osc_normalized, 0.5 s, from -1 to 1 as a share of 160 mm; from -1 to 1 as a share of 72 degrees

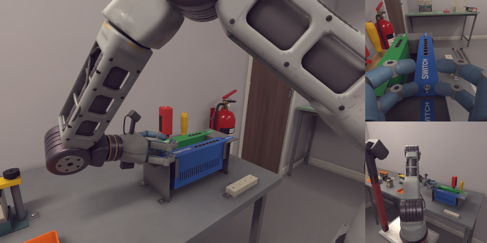R 756 111 160, 0 -98 -21, -100 1 0, 24, tips 19 -20 130, 18 20 130, -18 19 131, -18 -19 131. Base. Camera 336 412 377, 74 -61 -27, -63 -78 3

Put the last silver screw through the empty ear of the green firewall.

[-0.147, -0.126, 0.236, 0.140, -0.148, -0.031, 0.61, 0.000, -0.006, 0.007, 0.000, 0.000, 0.000, 0.000, 0.006, 0.001, 0.000, -0.006, 0.001, 0.000, 0.000, 0.000]
